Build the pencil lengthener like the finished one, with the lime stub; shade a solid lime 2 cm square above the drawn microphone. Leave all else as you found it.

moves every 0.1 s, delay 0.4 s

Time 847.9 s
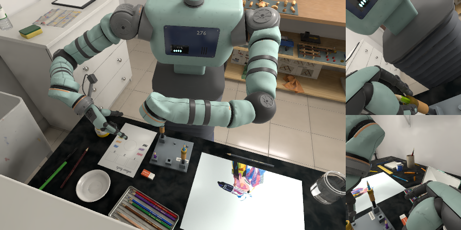C550 R460636353574564520526500403061t513489603i513589604m505536562e394628433 L490649366500600500499500400011t514474604i520450605m505450605e559611349

L501499501499455499500t500505500i500493500m500493500
L501499500500447500500t499504500e541521502
L502499500500446501500t499501500
L501498501500446501500
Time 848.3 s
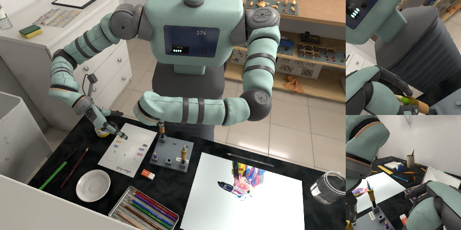C550 R460636353574564520526500403061t513489603i513589604m505536562e394628433 L490649366500600500499500400016t514477604i520448606m505448606e561611348

L500498501500446501500e530509504
L501499501500447501500
L501499501500447500500e512504503
L501498501500446500500
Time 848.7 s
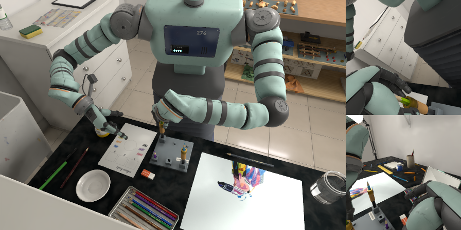C550 R460636353574564520526500403061t513489603i513589604m505536562e394628433 L490649366501600499562499422025t513480604i520442605m505442606e574617349

L501498500500446501500t500496500i500504500m500504500
L500499500500446501500t500494500i500506500m500506500e476502498
L500499500500446500500
L501498500499445499500t500495500i500506500m500506500
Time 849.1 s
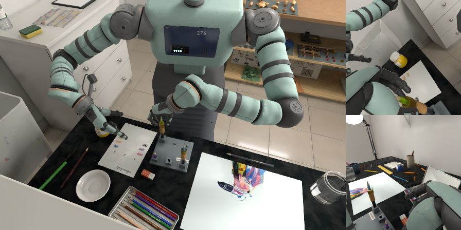C550 R460636353574564520526500403061t513489603i513589604m505536562e394628433 L490649366501600500600499491025t513479604i520442605m505442606e584619350

L501498500499451499500t500496500i500506500m500506500
L500498500498471500500t500501500i500506500m500501499
Lt500497499i499502499m500502498
Lt501491497i499502498m500504497e498501501
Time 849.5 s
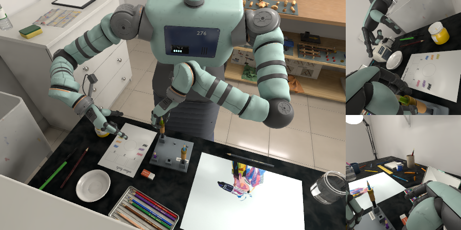C550 R460636353574564520526500403061t513489603i513589604m505536562e394628433 L490649366500600501567499574015t513474605i520447606m505447606e569617349

L502498501500505499500i499501499m500504499
L501499502501524499500t502493498m500503499
L501499502501544500500t501495499
L501499501500553501500i499503499
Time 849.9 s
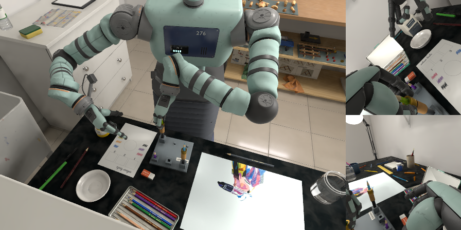C550 R460636353574564520526500403061t513489603i513589604m505536562e394628433 L490649366499600500537501593013t512475605i521451606m505449605e562612348

L501499500499555501500t500494499
L501498501499555501500t499493498i499504499
L501498501500554501500t499492498m500504499
L500498500501554501500e505495499
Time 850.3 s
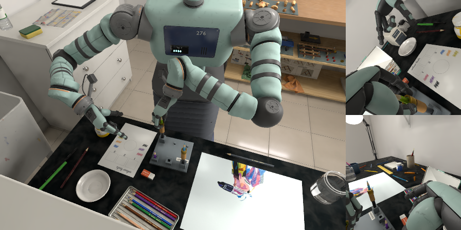C550 R460636353574564520526500403061t513489603i513589604m505536562e394628433 L490649366501600501566499575012t514473604i520449606m505449605e571619350

L500498500501554500500
L501498501500554500500e481495497
L501498501500554501500
L501498501501554501500
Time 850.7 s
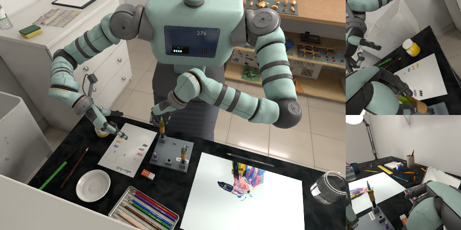C550 R460636353574564520526500403061t513489603i513589604m505536562e394628433 L490649366501600499600499493011t513473604i520450606m505449605e583619349

L501499502500554500500
L501499502500554500500
L501498501500550500500t500495498i500502499m500502499
L501498501499531500500t500498500i500501500m500501500
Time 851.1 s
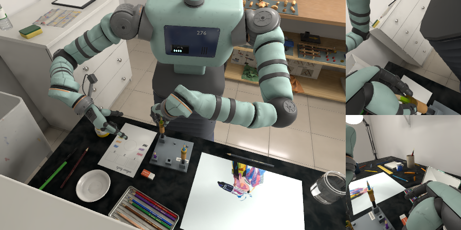C550 R460636353574564520526500403061t513489603i513589604m505536562e394628433 L490649366500600499571499429011t513473605i520450606m505449606e576617349

L501498501499512500500t500501500i500499500m500499500
L502498501499502500500t500501500i500499500m500499500
L502499501499498500500t500502500i500498500m500498500
Lt500502500i500497500m500497500
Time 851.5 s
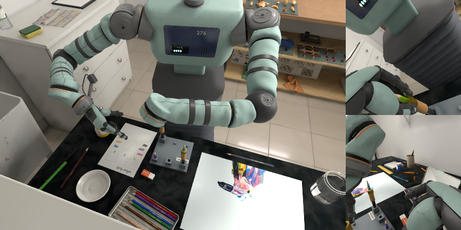C550 R460636353574564520526500403061t513489603i513589604m505536562e394628433 L490649366500600501494501400012t513473604i520450606m505449606e557609349

Lt500506500i500493500m500494500
Lt499504500
hold
hold
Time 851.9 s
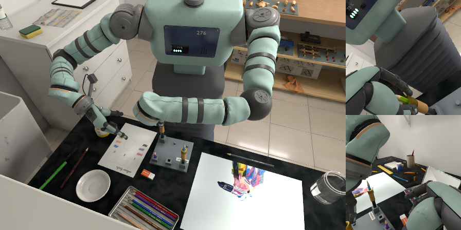C550 R460636353574564520526500403061t513489603i513589604m505536562e394628433 L490649366499600500490500401015t514475605i520448606m505447606e557608349

L501498501500477500500
L501498501500454500500e535520499
L502499500500447500500
L502499500500446500500
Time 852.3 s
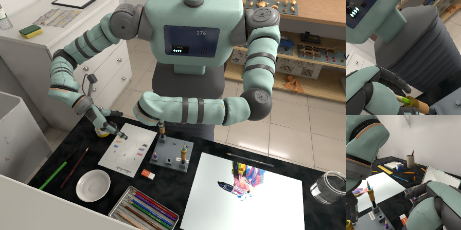C550 R460636353574564520526500403061t513489603i513589604m505536562e394628433 L490649366500600500490500400025t513479605i520442606m505442606e557609349

L501499501500446501500
L500499501500446501500e532509504
L501499501500446501500
L501498501500447501500e513503503
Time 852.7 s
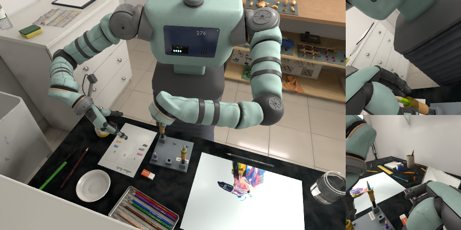C550 R460636353574564520526500403061t513489603i513589604m505536562e394628433 L490649366501600499552499415026t513479605i520441606m505441606e573615348

L501498501500447501500
L501499501500446500500t500495500i500505500m500504500
L500499500500446500500t500493500i500507500m500506500e476502499
L500498500500446501500i500507500m500506500
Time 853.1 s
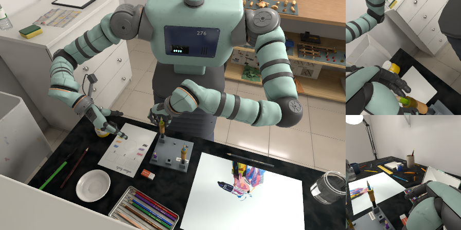C550 R460636353574564520526500403061t513489603i513589604m505536562e394628433 L490649366501600499595499470026t513479605i520441606m505441606e583617349

L501498500499445500500t500494499i500507499m500507499
L501498500499449499500t500495499i500507499m500507499
L500497500498469500500t500500499i499507500m500501499
Lt501496499i499501500m500503499
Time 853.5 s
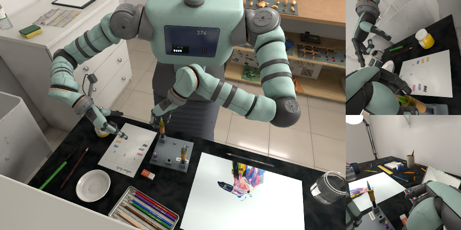C550 R460636353574564520526500403061t513489603i513589604m505536562e394628433 L490649366501600500587499548019t513476605i520445606m505444606e579618349

L502498500500498499500t502491498i499501499m500504498
L502499501500503499500
L501499501500523500500t501493498
L501499501501543500500t500495498
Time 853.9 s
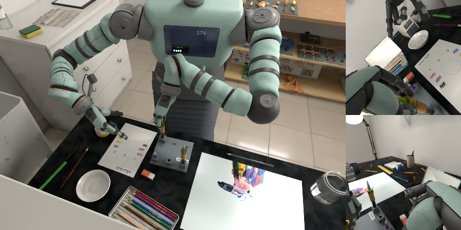C550 R459636353574564520526500403061t513489603i513589604m505536562e394628433 L490649366499600499537501593012t512475605i521452606m505448606e562611348

L502499501500552500500i499503499
L501499501499555501500t499494498
L500498501500555501500t499493498
L500498500500555501500t499492498i499503499m500505498e519497500
